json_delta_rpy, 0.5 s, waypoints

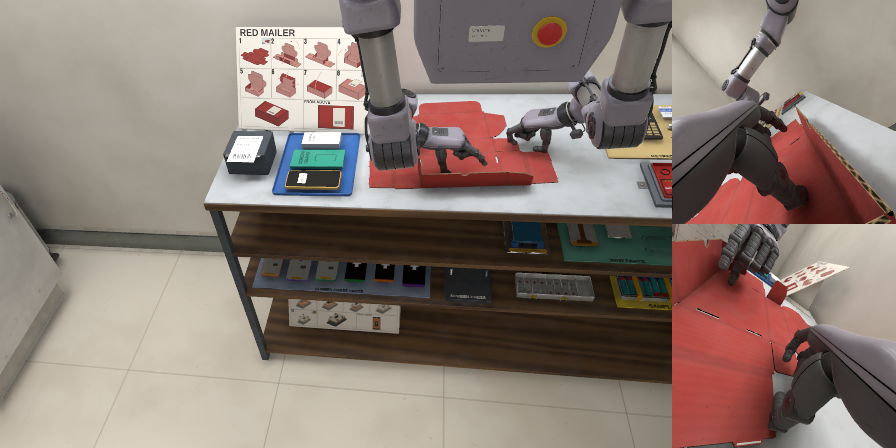R 402 -159 6, 8 21 -97, 32 92 22, 27, tips 15 18 108, 24 77 109, 5 43 74, -11 40 66, -27 38 59. L 277 10 40, 0 -50 -87, 0 87 -50, 56, tips 16 1 123, 25 -97 126, 5 -43 75, -11 -40 66, -27 -38 60. Base. Camera -864 128 987, 69 15 -71, 12 -99 -9

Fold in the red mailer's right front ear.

{"right": {"position": {"x": -9.4, "y": -5.2, "z": 10.0}, "rotation": {"roll": 0.2, "pitch": 0.6, "yaw": -2.3}, "grip": 0.36, "thumb": {"thumb_x": 3.4, "thumb_y": -7.1, "thumb_z": 1.1}, "index": {"index_x": -0.1, "index_y": 0.1, "index_z": -0.1}, "middle": {"middle_x": 0.0, "middle_y": 0.1, "middle_z": -0.2}, "ring": {"ring_x": -0.2, "ring_y": 0.0, "ring_z": -0.3}, "little": {"little_x": -0.3, "little_y": -0.1, "little_z": 0.1}}, "left": {"position": {"x": -1.8, "y": -0.3, "z": -6.5}, "rotation": {"roll": -1.1, "pitch": 0.2, "yaw": 0.2}, "grip": 0.73, "thumb": {"thumb_x": -5.7, "thumb_y": 14.7, "thumb_z": -3.2}, "index": {"index_x": 0.2, "index_y": -0.5, "index_z": 0.5}, "middle": {"middle_x": 0.0, "middle_y": 0.1, "middle_z": -0.1}, "ring": {"ring_x": 0.1, "ring_y": -0.8, "ring_z": -0.5}, "little": {"little_x": 0.3, "little_y": 0.4, "little_z": -0.5}}, "base": {"forward": -0.3, "left": 0.0, "turn_left": 0.0}}
